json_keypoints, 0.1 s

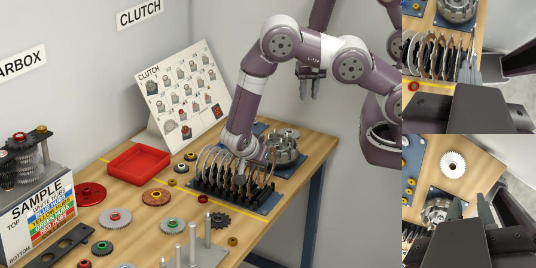R 352 -307 178, 0 -1 -100, -88 -47 1, 30. L 398 135 165, -14 -69 -71, -98 20 -1, 3. Base. Camera 90 1446 1019, 30 -81 -50, -94 -35 0
{"right": {"points": [352.2, -306.5, 297.9, 373.9, -295.5, 177.8, 329.7, -319.1, 178.1]}, "left": {"points": [414.9, 217.6, 250.6, 387.3, 137.4, 165.0, 409.5, 132.9, 165.1]}, "base": [0.0, 0.0, 0.000]}

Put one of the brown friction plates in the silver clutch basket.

{"right": {"points": [352.1, -306.5, 298.0, 373.8, -295.5, 177.8, 329.7, -319.1, 178.1]}, "left": {"points": [412.9, 201.9, 297.3, 386.2, 121.0, 212.2, 405.8, 116.9, 212.3]}, "base": [-0.1, -0.1, 0.000]}
